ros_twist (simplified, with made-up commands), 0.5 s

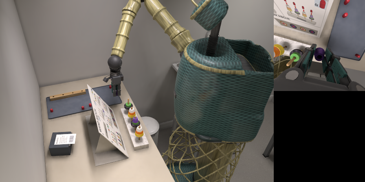R 547 -222 1039, 1 0 -100, 26 -97 1, 30. Base. Camera 453 1080 2058, -3 -79 -61, -100 3 1

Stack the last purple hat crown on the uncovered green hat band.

twist: {linear: {x: -0.110, y: 0.131, z: 0.047}, angular: {x: 0.00, y: 0.00, z: 0.00}}
gripper: {position: 0.020}
cmd_vel: {linear: {x: 0.000, y: 0.000}, angular: {z: 0.000}}
